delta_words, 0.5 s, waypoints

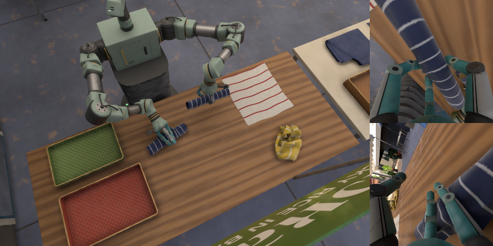R -72 1149 350, 56 42 -71, -26 91 33, 47, tips 0 -64 147, 12 8 155, -14 6 155. L 132 1067 589, 1 100 -3, 41 -3 -91, 45, tips 0 39 148, 19 -18 145, -19 -18 144. Base. Camera 1203, 0 93 37, 100 -1 0

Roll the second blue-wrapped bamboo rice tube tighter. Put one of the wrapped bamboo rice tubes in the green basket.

R right 14 down 5 near 17 tipaway 0 open 3t500500500i500504500m500502500 L up 1 close 14t500480494i492511495m508512495 B500500500
